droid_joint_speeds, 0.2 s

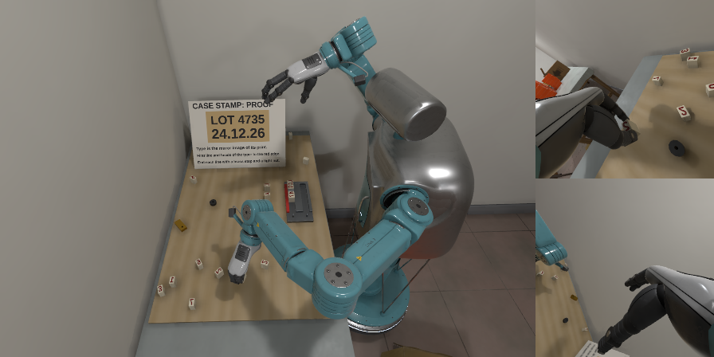R joints 149 3 -70 80 -99 93 -139, 444 67 523, 44 -12 -89, 76 58 30, 96, tips 15 -12 123, 21 106 124, 4 106 125. L joints 116 58 -108 107 68 -102 125, 518 382 115, 0 -6 -100, -22 -97 6, 9, tips 15 -31 125, 15 -66 126, 7 -44 66. Torso joints 217. Base. Camera 356 746 925, 14 -68 -72, -98 -19 -1

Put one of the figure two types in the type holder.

[0.00, 0.00, 0.00, 0.00, 0.00, 0.00, 0.00, 0.00, 0.000, 0.000, 0.000, 0.000, 0.000, 0.000, 0.000, 0.000, 0.000, 0.07, -0.31, -0.02, 0.55, 0.17, 0.01, 0.27, 1.00, 0.000, 0.000, 0.000, 0.000, 0.000, 0.000, 0.000, 0.000, 0.000, 0.001, 0.000, 0.000, 0.00]
